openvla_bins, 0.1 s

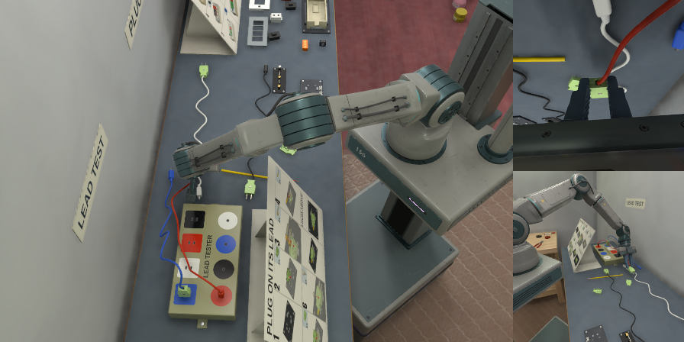R -147 -26 1423, 5 -2 100, -100 -6 5, 20. Base. Camera 1238, -1 -54 -84

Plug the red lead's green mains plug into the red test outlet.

128 128 128 128 128 128 2 128 128 128
